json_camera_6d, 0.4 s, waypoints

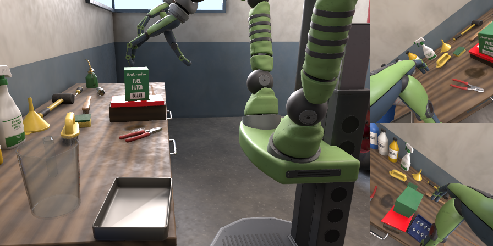R -118 -370 1343, 0 96 29, -99 5 -14, 118, tips 15 -28 141, 23 110 144, 6 110 144. L -76 -177 953, -1 96 27, 100 1 1, 118, tips 15 46 128, 23 -129 131, 6 -128 132. Camera 374, 0 -96 -29
{"right": {"position": [-0.118, -0.370, 1.343], "rotation": [0.152, 0.288, -0.946, -0.988, 0.048, -0.144], "gripper": 0.118, "thumb": [0.015, -0.028, 0.141], "index": [0.023, 0.110, 0.144], "middle": [0.006, 0.110, 0.144]}, "left": {"position": [-0.076, -0.177, 0.953], "rotation": [-0.004, -0.273, 0.962, 1.000, 0.011, 0.008], "gripper": 0.118, "thumb": [0.015, 0.046, 0.128], "index": [0.023, -0.129, 0.131], "middle": [0.006, -0.128, 0.132]}}

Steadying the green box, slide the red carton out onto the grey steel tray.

{"right": {"position": [-0.144, -0.344, 1.324], "rotation": [0.591, 0.231, -0.773, -0.807, 0.170, -0.566], "gripper": 0.118, "thumb": [0.015, -0.028, 0.141], "index": [0.023, 0.110, 0.144], "middle": [0.006, 0.110, 0.144]}, "left": {"position": [-0.041, -0.172, 1.077], "rotation": [0.414, -0.121, 0.902, 0.900, 0.205, -0.386], "gripper": 0.118, "thumb": [0.015, 0.046, 0.130], "index": [0.023, -0.128, 0.133], "middle": [0.006, -0.127, 0.132]}}
